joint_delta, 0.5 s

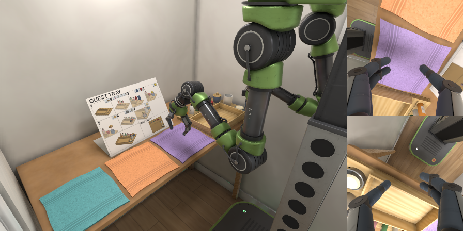R joints -20 -29 143 -38 -98 -118, 294 -216 97, 1 1 -100, -60 80 0, 61, tips 0 -39 146, 12 38 147, -12 38 147. L joints -9 -9 130 -15 -85 -160, 437 192 107, -1 0 -100, 97 25 -1, 61, tips 0 40 145, 12 -39 147, -12 -39 147. Torso joints 638. Base. Camera -174 798 677, 63 -59 -50, -69 -72 -2

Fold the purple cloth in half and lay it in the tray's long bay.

R436656446527461358501t500500500i500500500m500500500 L525502464515539485501t500499500i500500500m500500500 B500500500
